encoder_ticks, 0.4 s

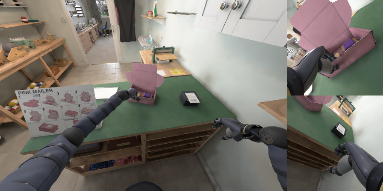R joints -26 38 40 132 52 -78 2, 369 -429 107, 7 0 -100, 100 0 7, 50, tips 15 14 124, 21 80 125, 4 79 125, -13 80 121, -28 82 109. L joints 51 15 -53 68 27 -43 24, 722 36 54, 28 -12 -95, -88 36 -31, 1, tips 15 -38 125, 21 -54 126, 4 -52 126, -13 -52 122, -28 -53 109. Torso joints 737. Base. Head -3 42. Camera 134 -5 605, 74 -4 -67, -5 -100 0
1751,2481,2502,3548,2643,1162,2074,50,15,14,124,21,80,125,4,79,125,-13,80,121,-28,82,109,2633,2217,1440,2821,2354,1559,2322,1,15,-38,125,21,-54,126,4,-52,126,-13,-52,122,-28,-53,109,737,0,0,2048,2014,2525

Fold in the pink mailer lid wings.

1751,2481,2502,3548,2644,1162,2074,50,15,14,124,21,80,125,4,79,125,-13,80,121,-28,82,109,2633,2217,1440,2821,2354,1559,2323,0,20,-76,104,19,-34,116,5,-42,120,-12,-45,119,-27,-49,109,737,0,0,2048,2013,2525
